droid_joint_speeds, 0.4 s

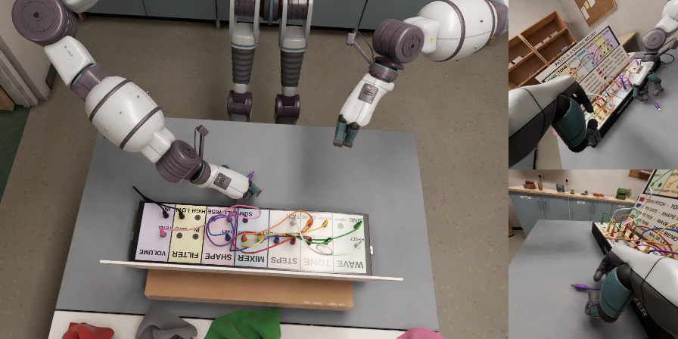R joints 76 45 -99 96 109 -34 -24, 559 -53 26, -34 21 -91, 49 87 2, 12, tips 24 35 133, 26 81 135, 9 54 92. L joints 41 66 -41 139 40 -63 43, 519 193 263, 16 -7 -98, -90 39 -18, 7, tips 24 -39 133, 26 -78 135, 9 -55 92. Torso joints 552. Base. Camera 1067 -18 1194, -43 0 -90, -6 100 3

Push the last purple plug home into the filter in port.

[-0.02, -0.04, -0.12, 0.05, -0.12, 0.13, 0.09, 0.90, 0.000, 0.000, 0.000, 0.000, 0.000, 0.000, 0.000, 0.000, 0.000, 0.00, 0.00, 0.00, 0.00, 0.00, 0.00, 0.00, 0.95, 0.000, 0.000, 0.000, 0.000, 0.000, 0.000, 0.000, 0.000, 0.000, -0.001, 0.000, 0.000, 0.000]
